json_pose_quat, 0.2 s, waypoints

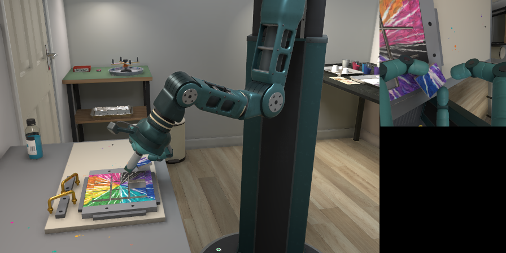R 291 -326 773, -44 -53 -72, -89 19 41, 37, tips 0 -31 137, 18 11 134, -25 15 138. Base. Camera 1083 68 1150, -90 -29 -32, -30 95 -1
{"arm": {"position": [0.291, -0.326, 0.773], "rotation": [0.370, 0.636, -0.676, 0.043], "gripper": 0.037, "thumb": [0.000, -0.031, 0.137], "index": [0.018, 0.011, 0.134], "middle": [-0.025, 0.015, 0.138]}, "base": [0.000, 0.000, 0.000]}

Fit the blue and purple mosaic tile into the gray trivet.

{"arm": {"position": [0.323, -0.305, 0.772], "rotation": [0.370, 0.548, -0.749, 0.044], "gripper": 0.023, "thumb": [0.000, -0.027, 0.135], "middle": [-0.020, 0.009, 0.135]}}
